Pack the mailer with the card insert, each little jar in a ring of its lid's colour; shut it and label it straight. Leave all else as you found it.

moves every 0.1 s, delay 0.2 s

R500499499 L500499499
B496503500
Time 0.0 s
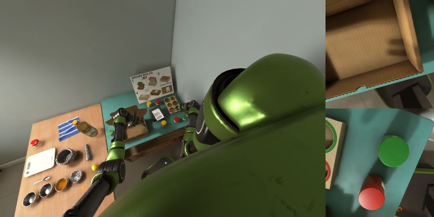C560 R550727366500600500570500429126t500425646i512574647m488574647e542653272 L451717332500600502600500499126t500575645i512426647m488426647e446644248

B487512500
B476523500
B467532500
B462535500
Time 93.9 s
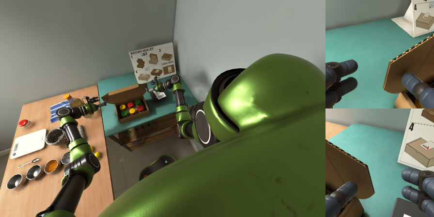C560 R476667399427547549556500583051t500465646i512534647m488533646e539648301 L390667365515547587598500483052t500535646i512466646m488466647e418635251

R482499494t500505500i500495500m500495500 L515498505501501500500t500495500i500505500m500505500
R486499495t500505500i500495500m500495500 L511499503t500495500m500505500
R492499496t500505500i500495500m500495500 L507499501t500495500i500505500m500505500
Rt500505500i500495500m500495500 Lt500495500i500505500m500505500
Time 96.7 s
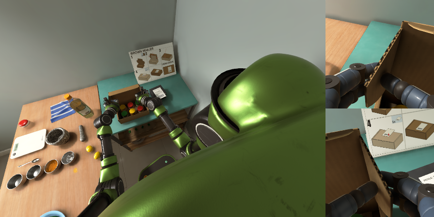C560 R464667384483547587598500520000t500490642i512505645m488510645e544653271 L409667361451547573583500556001t500509642i512494645m488488644e447650228

R494500495i500489495m500496499 Lt500496499i500511496
Rt500506498i500487494 L505500500500500500500i500511495m500502500
Lt500495499i500512495
Ri500486494 Lt500495498
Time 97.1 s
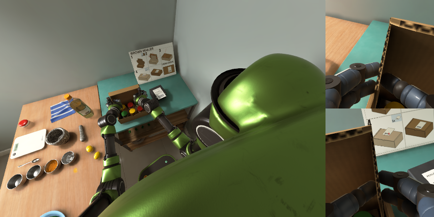C560 R461667382485547587599500517000t500490643i512506646m488507644e543653271 L412667361449547572581500558000t500509642i512494646m488491644e448651227

Lt500494498i500513494m500502500
R500500497 L501501498i500514494
R502504491503499500500 L503504493502501502500
R505509485506499500500 L506509487504501504500m500503500
R507513481507498500500 L508513483506502505500
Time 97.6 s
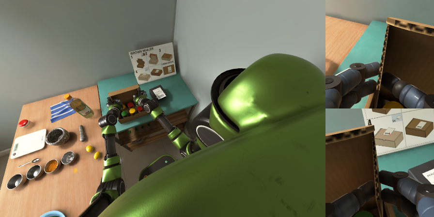C560 R461667381485546587599501517000t500490644i512506646m488507644e544653271 L413667361449546572581500558000t500508643i512494646m488491645e448651226

R507515480507497500500i500485493m500498500 L508515482505503504500i500514493m500502499
R506516482504497500500 L507517483503504503500
R506518484502496500500 L506518485501505502500m500501499
R506519486501494500500 L505519486500506501500
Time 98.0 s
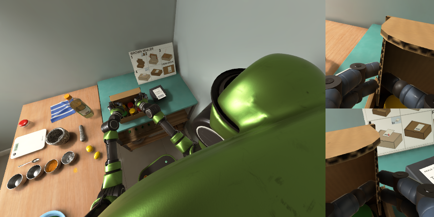C560 R463670377483539590598500518000t500490644i512506647m488507644e548652266 L414670357448539575582500557000t500509644i512494646m488492645e449652221

R507521487500493499500i500485493 L504521487500507500500
R507523489499491499500i500486493m500500499 L503523488499509500500
R506523491499491499500i500485493 L502523490499510500500t500495498i500511496m500500501
R503516494499493499500 L502516494t500498499i500504499m500500501
